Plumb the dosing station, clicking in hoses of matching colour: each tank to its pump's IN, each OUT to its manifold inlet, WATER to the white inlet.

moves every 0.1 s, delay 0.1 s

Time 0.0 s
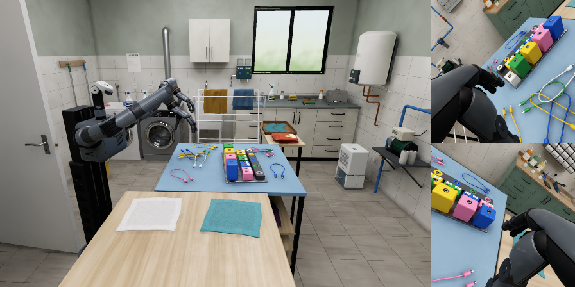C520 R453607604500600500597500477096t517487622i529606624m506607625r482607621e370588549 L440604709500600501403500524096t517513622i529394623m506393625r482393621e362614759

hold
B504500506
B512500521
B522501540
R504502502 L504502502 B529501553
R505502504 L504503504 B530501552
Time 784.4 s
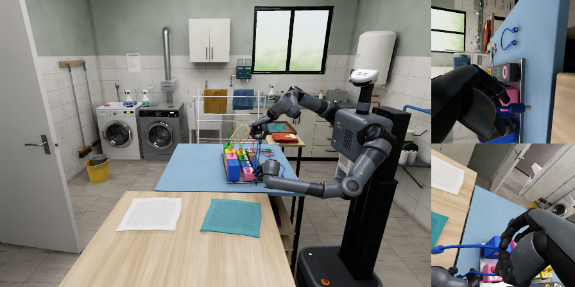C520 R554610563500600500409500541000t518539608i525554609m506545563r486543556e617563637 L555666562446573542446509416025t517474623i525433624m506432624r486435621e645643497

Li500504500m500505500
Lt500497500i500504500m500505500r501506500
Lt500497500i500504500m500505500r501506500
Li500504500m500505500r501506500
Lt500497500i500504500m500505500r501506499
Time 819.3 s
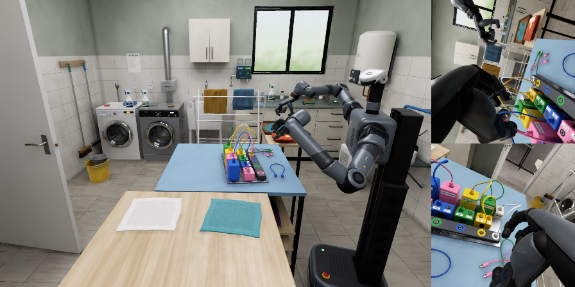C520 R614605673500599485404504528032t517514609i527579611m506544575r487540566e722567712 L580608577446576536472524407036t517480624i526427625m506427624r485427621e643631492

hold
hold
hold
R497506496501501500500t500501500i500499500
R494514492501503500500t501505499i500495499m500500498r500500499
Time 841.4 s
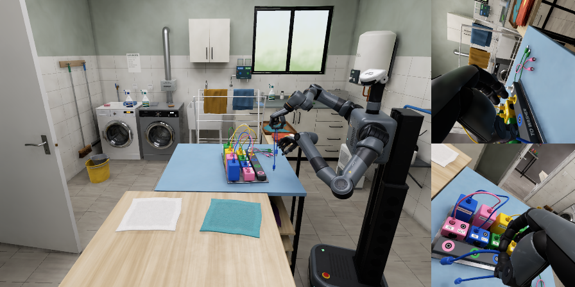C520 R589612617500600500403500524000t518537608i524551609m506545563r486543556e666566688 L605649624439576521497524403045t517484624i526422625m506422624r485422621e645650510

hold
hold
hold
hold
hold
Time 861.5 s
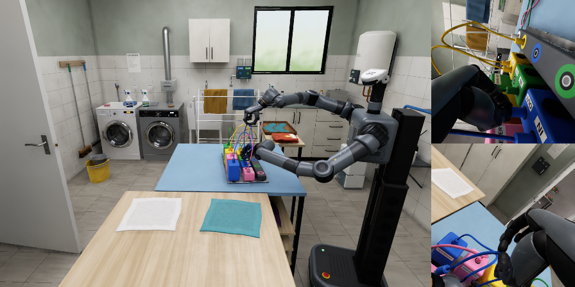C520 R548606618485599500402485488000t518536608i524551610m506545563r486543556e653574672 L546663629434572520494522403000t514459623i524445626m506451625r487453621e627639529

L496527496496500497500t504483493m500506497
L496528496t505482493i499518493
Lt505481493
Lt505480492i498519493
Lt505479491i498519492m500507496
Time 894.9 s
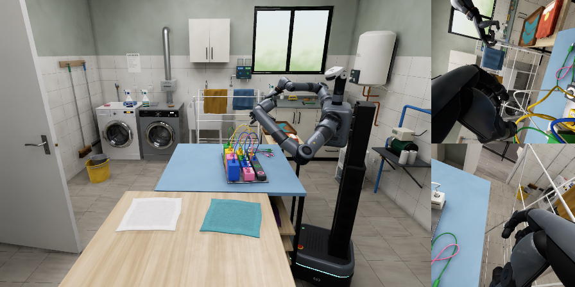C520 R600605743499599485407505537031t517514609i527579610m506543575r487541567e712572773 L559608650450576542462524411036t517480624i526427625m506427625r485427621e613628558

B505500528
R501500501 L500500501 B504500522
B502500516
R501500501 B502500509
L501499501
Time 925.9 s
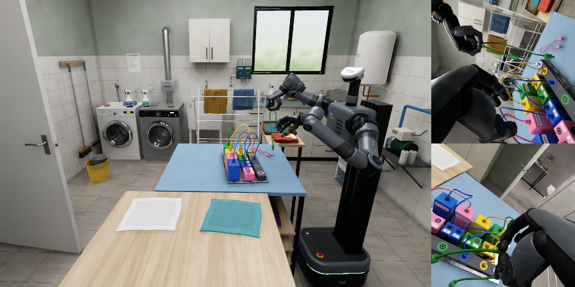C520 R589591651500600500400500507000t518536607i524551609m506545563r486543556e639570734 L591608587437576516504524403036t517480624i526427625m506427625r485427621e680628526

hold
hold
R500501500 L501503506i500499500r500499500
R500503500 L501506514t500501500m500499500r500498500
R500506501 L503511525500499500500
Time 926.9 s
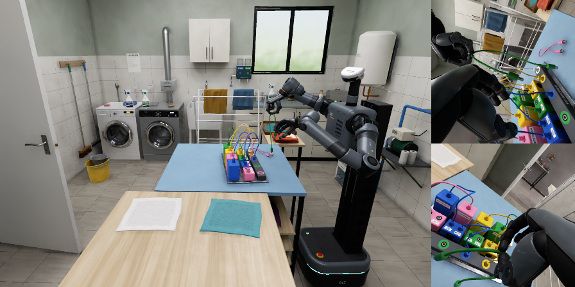C520 R589598651500600500400500506000t518536607i524551609m506545563r486543556e639572735 L594619609437576513508524403040t516481624i526425625m506425625r485425621e678630528

R501516500 L506521545501498500500i500499500m500499500e484507513
R501516500 L507521546t500502500m500498500
R500515500 L507521546500499500500i500499500
R500516500 L507522545500498499500i500499500r500499500
R500515500 L507522543i500499500
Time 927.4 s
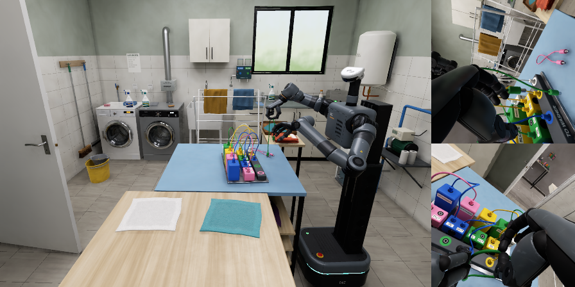C520 R589606651500600500400500507000t518536607i524551609m506545563r486543556e639576737 L597630634436576511511524404043t516483624i526424625m506423625r485423621e668634535

R500514500 L507521542500499500500
R500510500 L508522538500499500500
R501507500 L509523533r500499500
R501503500 L510523526
L510522520500500500500
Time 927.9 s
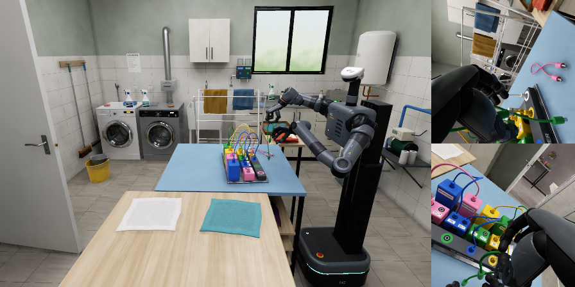C520 R589612651500600500400500506000t518536608i524551609m506545563r486543556e638579738 L601643655436576510513524404044t516483624i526423625m506423625r485422621e661642549

L508517514
L506511509e501504505
L503505504
L501501501
hold
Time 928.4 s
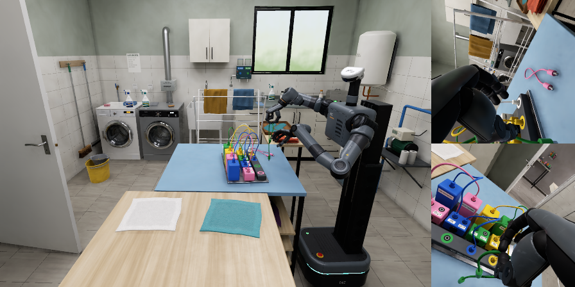C520 R589612651500600500400500506000t518536608i524551609m506545563r486543556e638579738 L604649660436576510514524404044t516483624i526423625m506423625r485422621e661646553

hold
hold
R500500500
L500500501
hold
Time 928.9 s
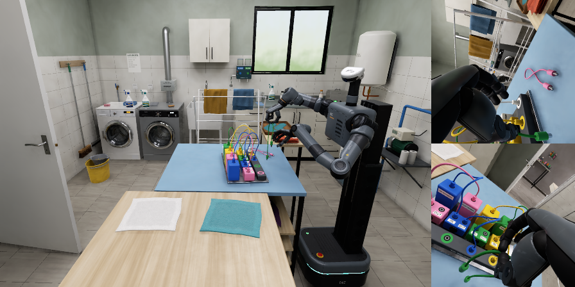C520 R589612651500600500400500506000t518536608i524551609m506545563r486543556e638579738 L604649660436576510513524404044t516483624i526423625m506423625r485422621e661646553

hold
hold
hold
hold
hold
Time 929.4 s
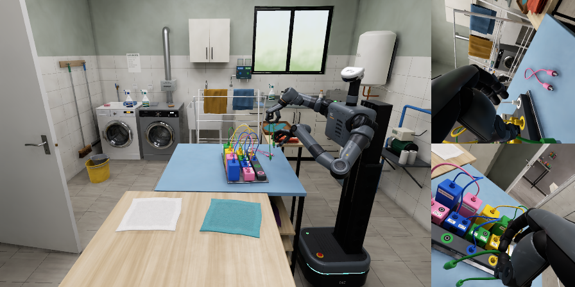C520 R589612651500600500400500506000t518536608i524551609m506545563r486543556e638579738 L604649660436576510513524404044t516483624i526423625m506423625r485422621e661647553

hold
hold
hold
hold
hold
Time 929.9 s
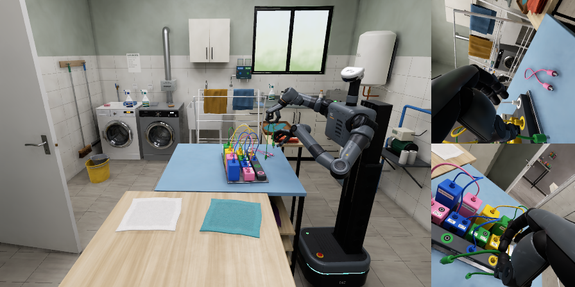C520 R589612651500600500400500506000t518536607i524551609m506545563r486543556e638579738 L604649660436576510513524404044t516483624i526423625m506423625r485422621e661647553

hold
hold
hold
hold
hold
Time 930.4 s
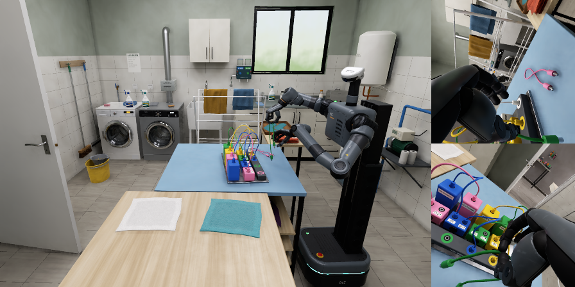C520 R589612651500600500400500506000t518536607i524551609m506545563r486543556e638579738 L604649660436576510513524404044t516483624i526423625m506423625r485422621e661647553

hold
hold
hold
hold
hold
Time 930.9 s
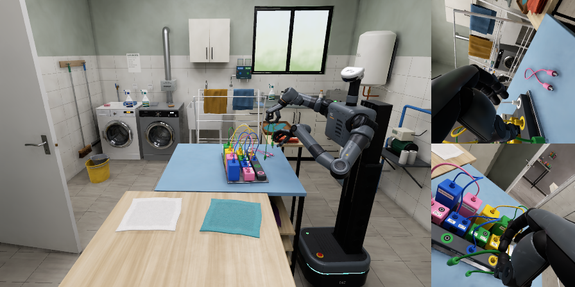C520 R589612651500600500400500506000t518536607i524551609m506545563r486543556e638579738 L604649660436576510513524404044t516483624i526423625m506423625r485422621e661647553

hold
hold
hold
hold
hold
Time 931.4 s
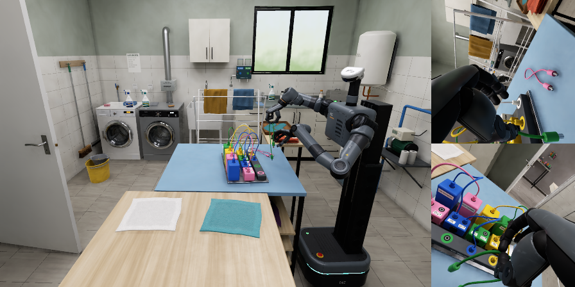C520 R589612651500600500400500506000t518536608i524551609m506545563r486543556e638579738 L604649660436576510513524404044t516483624i526423625m506423625r485422621e661647553

hold
hold
hold
hold
hold
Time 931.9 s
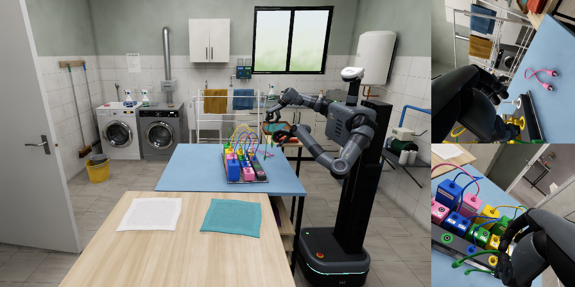C520 R589612651500600500400500506000t518536607i524551609m506545563r486543556e638579738 L604649660436576510513524404044t516483624i526423625m506423625r485422621e661647553

hold
hold
hold
hold
hold
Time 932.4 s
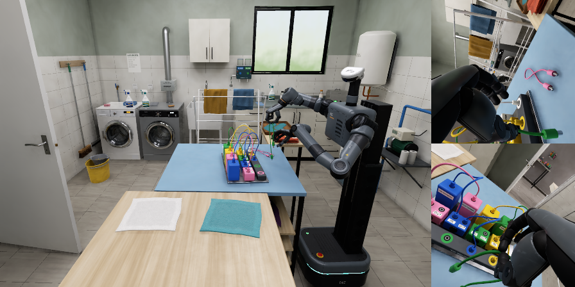C520 R589612651500600500400500506000t518536608i524551609m506545563r486543556e638579738 L604649660436576510513524404044t516483624i526423625m506423625r485422621e661647553

hold
hold
hold
hold
hold
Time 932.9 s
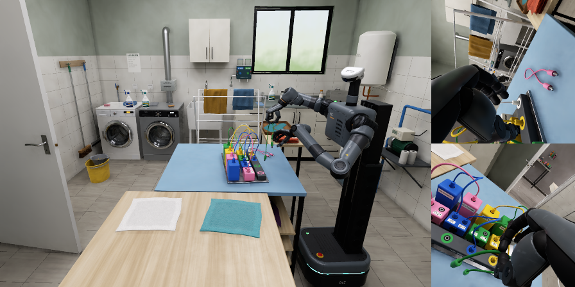C520 R589612651500600500400500506000t518536607i524551609m506545563r486543556e638579738 L604649660436576510513524404044t516483624i526423625m506423625r485422621e661647553

hold
hold
hold
hold
hold
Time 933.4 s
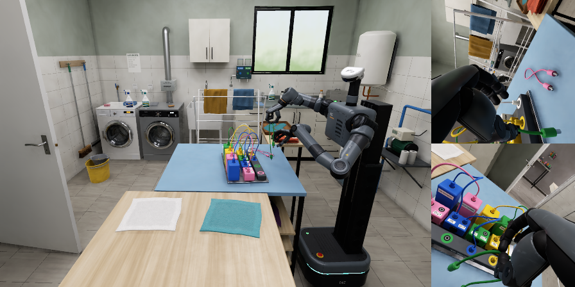C520 R589612651500600500400500506000t518536608i524551609m506545563r486543556e638579738 L604649660436576510513524404044t516483624i526423625m506423625r485422621e661647553

hold
hold
hold
hold
hold
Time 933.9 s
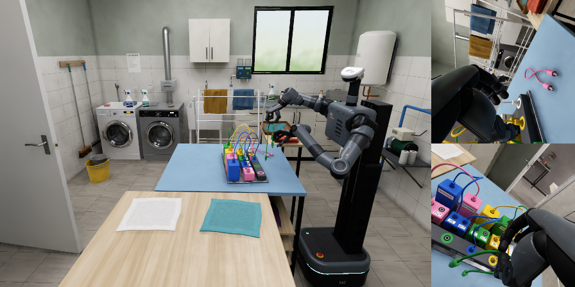C520 R589612651500600500400500506000t518536607i524551609m506545563r486543556e638579738 L604649660436576510513524404044t516483624i526423625m506423625r485422621e661647553

hold
hold
hold
hold
hold
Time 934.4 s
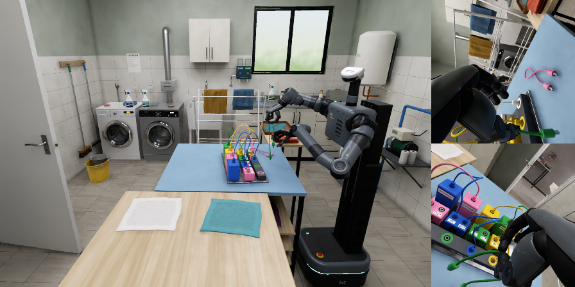C520 R589612651500600500400500506000t518536608i524551609m506545563r486543556e638579738 L604649660436576510513524404044t516483624i526423625m506423625r485422621e661647553

hold
hold
hold
hold
hold
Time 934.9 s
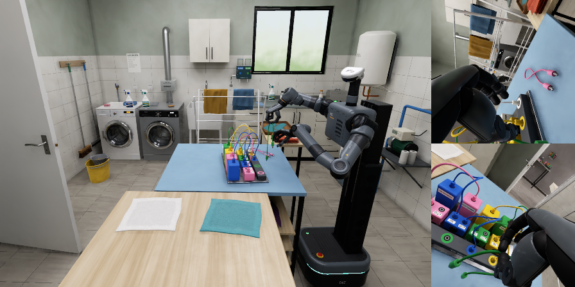C520 R589612651500600500400500506000t518536608i524551609m506545563r486543556e638579738 L604649660436576510513524404044t516483624i526423625m506423625r485422621e661647553

hold
hold
hold
hold
hold
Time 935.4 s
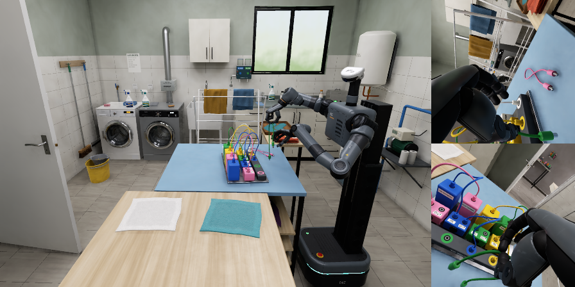C520 R589612651500600500400500506000t518536607i524551609m506545563r486543556e638579738 L604649660436576510513524404044t516483624i526423625m506423625r485422621e661647553

hold
hold
hold
hold
hold
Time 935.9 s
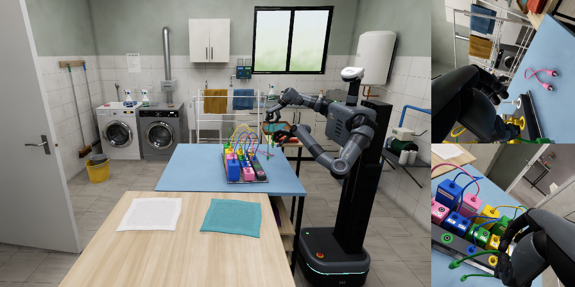C520 R589612651500600500400500506000t518536608i524551609m506545563r486543556e638579738 L604649660436576510513524404044t516483624i526423625m506423625r485422621e661647553

hold
hold
hold
hold
hold
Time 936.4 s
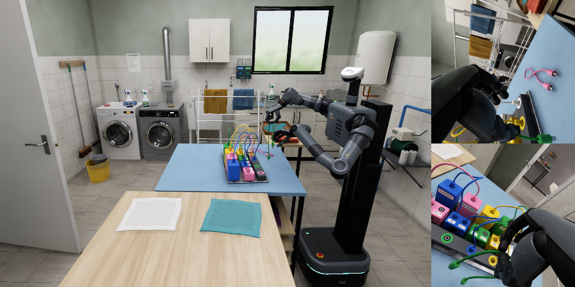C520 R589612651500600500400500506000t518536608i524551609m506545563r486543556e638579738 L604649660436576510513524404044t516483624i526423625m506423625r485422621e661647553

hold
hold
hold
hold
hold
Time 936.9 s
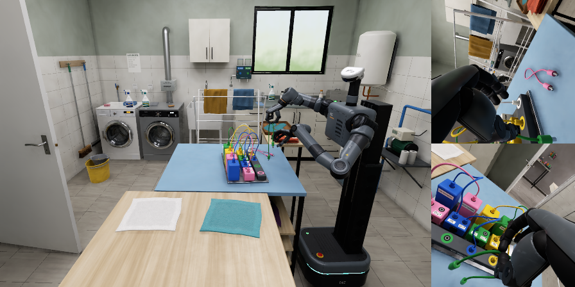C520 R589612651500600500400500506000t518536608i524551609m506545563r486543556e638579738 L604649660436576510513524404044t516483624i526423625m506423625r485422621e661647553

hold
hold
hold
hold
hold
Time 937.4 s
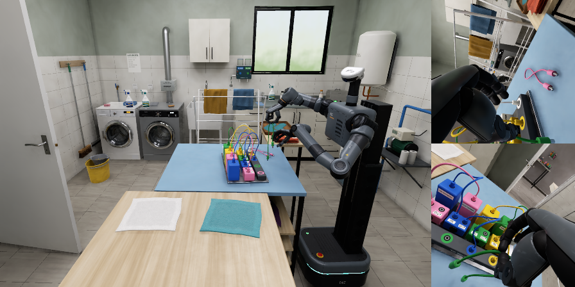C520 R589612651500600500400500506000t518536608i524551609m506545563r486543556e638579738 L604649660436576510513524404044t516483624i526423625m506423625r485422621e661647553

hold
hold
hold
hold
hold
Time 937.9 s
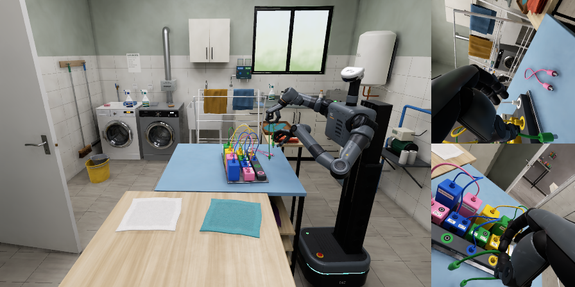C520 R589612651500600500400500506000t518536608i524551609m506545563r486543556e638579738 L604649660436576510513524404044t516483624i526423625m506423625r485422621e661647553

hold
hold
hold
hold
hold
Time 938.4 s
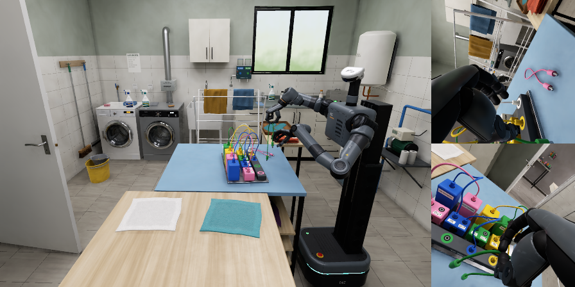C520 R589612651500600500400500506000t518536608i524551609m506545563r486543556e638579738 L604649660436576510513524404044t516483624i526423625m506423625r485422621e661647553

hold
hold
hold
hold
hold
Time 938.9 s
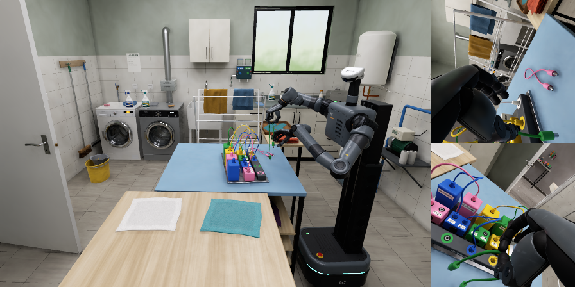C520 R589612651500600500400500506000t518536608i524551609m506545563r486543556e638579738 L604649660436576510513524404044t516483624i526423625m506423625r485422621e661647553

hold
hold
hold
hold
hold
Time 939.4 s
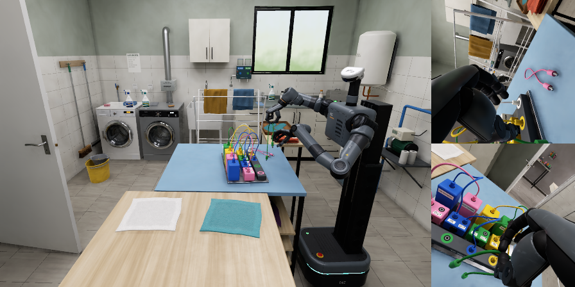C520 R589612651500600500400500506000t518536607i524551609m506545563r486543556e638579738 L604649660436576510513524404044t516483624i526423625m506423625r485422621e661647553

hold
hold
hold
hold
hold
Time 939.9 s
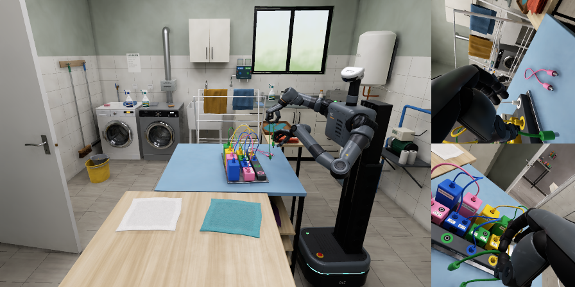C520 R589612651500600500400500506000t518536607i524551609m506545563r486543556e638579738 L604649660436576510513524404044t516483624i526423625m506423625r485422621e661647553

hold
hold
hold
hold
hold
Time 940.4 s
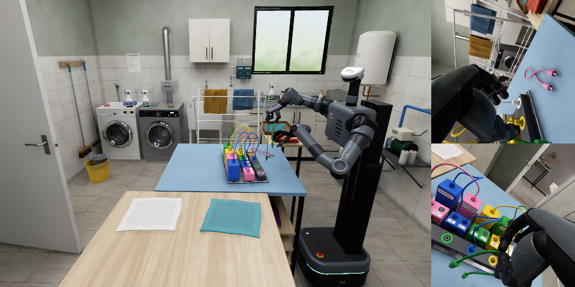C520 R589612651500600500400500506000t518536608i524551609m506545563r486543556e638579738 L604649660436576510513524404044t516483624i526423625m506423625r485422621e661647553

hold
hold
hold
hold
hold
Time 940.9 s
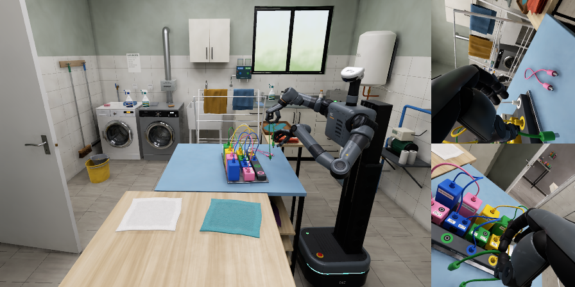C520 R589612651500600500400500506000t518536608i524551609m506545563r486543556e638579738 L604649660436576510513524404044t516483624i526423625m506423625r485422621e661647553

hold
hold
hold
hold
hold
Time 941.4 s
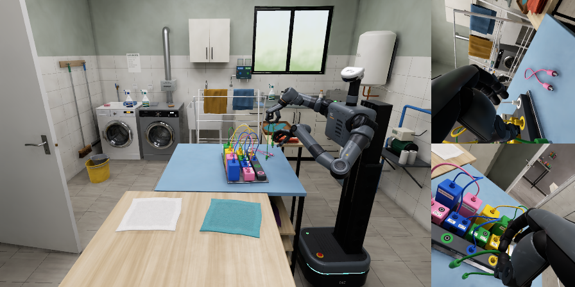C520 R589612651500600500400500506000t518536608i524551609m506545563r486543556e638579738 L604649660436576510513524404044t516483624i526423625m506423625r485422621e661647553

hold
hold
hold
hold
hold
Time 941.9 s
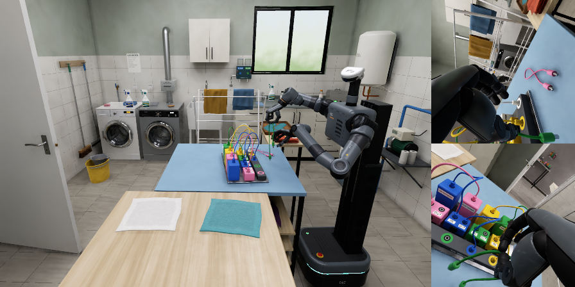C520 R589612651500600500400500506000t518536608i524551609m506545563r486543556e638579738 L604649660436576510513524404044t516483624i526423625m506423625r485422621e661647553

hold
hold
hold
hold
hold
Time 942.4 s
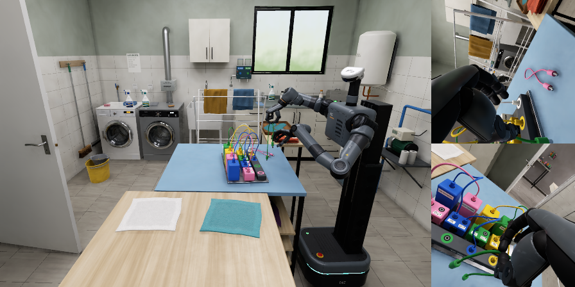C520 R589612651500600500400500506000t518536607i524551609m506545563r486543556e638579738 L604649660436576510513524404044t516483624i526423625m506423625r485422621e661647553

hold
hold
hold
hold
hold
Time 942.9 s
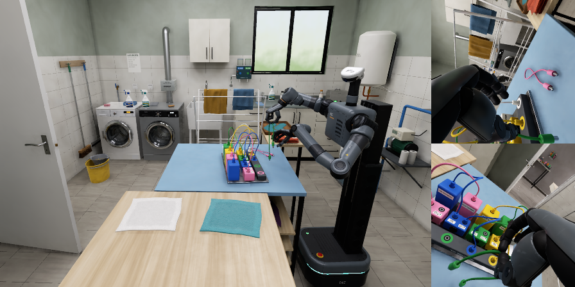C520 R589612651500600500400500506000t518536608i524551609m506545563r486543556e638579738 L604649660436576510513524404044t516483624i526423625m506423625r485422621e661647553

hold
hold
hold
hold
hold
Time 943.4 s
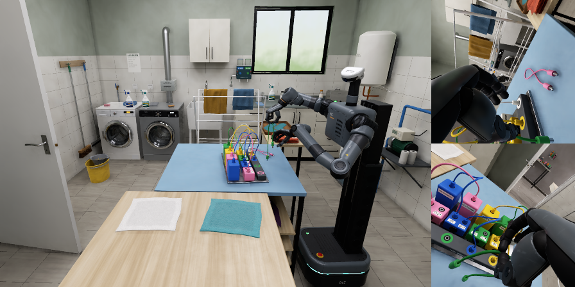C520 R589612651500600500400500506000t518536608i524551609m506545563r486543556e638579738 L604649660436576510513524404044t516483624i526423625m506423625r485422621e661647553

hold
hold
hold
hold
hold
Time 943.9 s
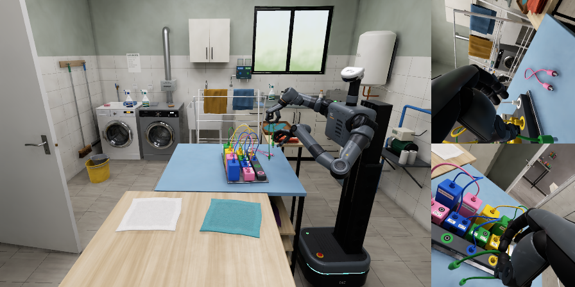C520 R589612651500600500400500506000t518536607i524551609m506545563r486543556e638579738 L604649660436576510513524404044t516483624i526423625m506423625r485422621e661647553

hold
hold
hold
hold
hold
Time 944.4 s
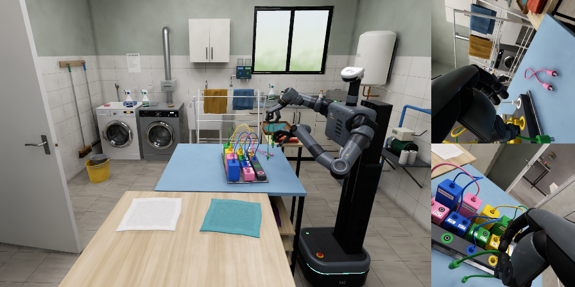C520 R589612651500600500400500506000t518536608i524551609m506545563r486543556e638579738 L604649660436576510513524404044t516483624i526423625m506423625r485422621e661647553

hold
hold
hold
hold
hold
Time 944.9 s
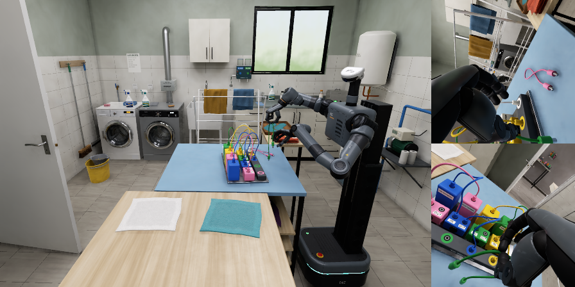C520 R589612651500600500400500506000t518536608i524551609m506545563r486543556e638579738 L604649660436576510513524404044t516483624i526423625m506423625r485422621e661647553

hold
hold
hold
hold
hold
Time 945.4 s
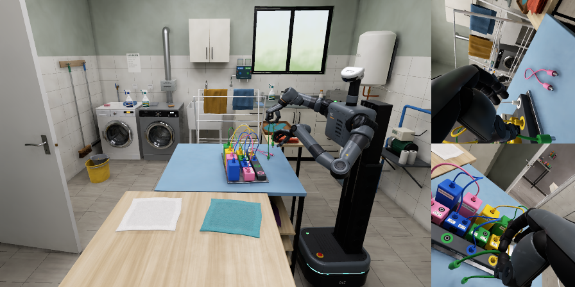C520 R589612651500600500400500506000t518536608i524551609m506545563r486543556e638579738 L604649660436576510513524404044t516483624i526423625m506423625r485422621e661647553

hold
hold
hold
hold
hold
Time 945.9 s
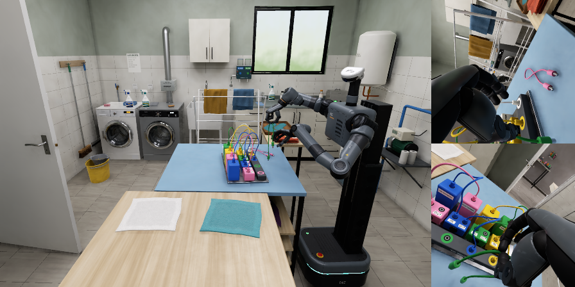C520 R589612651500600500400500506000t518536608i524551609m506545563r486543556e638579738 L604649660436576510513524404044t516483624i526423625m506423625r485422621e661647553

hold
hold
hold
hold
hold
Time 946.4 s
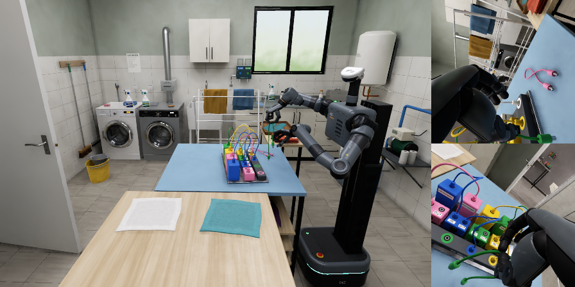C520 R589612651500600500400500506000t518536607i524551609m506545563r486543556e638579738 L604649660436576510513524404044t516483624i526423625m506423625r485422621e661647553

hold
hold
hold
hold
hold
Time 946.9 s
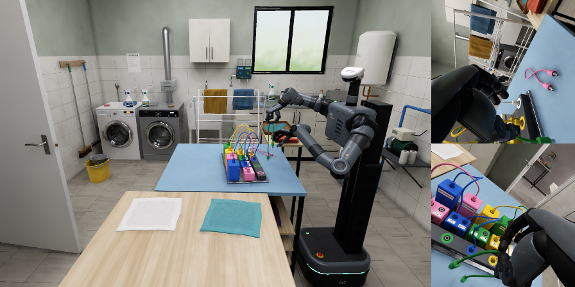C520 R589612651500600500400500506000t518536608i524551609m506545563r486543556e638579738 L604649660436576510513524404044t516483624i526423625m506423625r485422621e661647553

hold
hold
hold
hold
hold
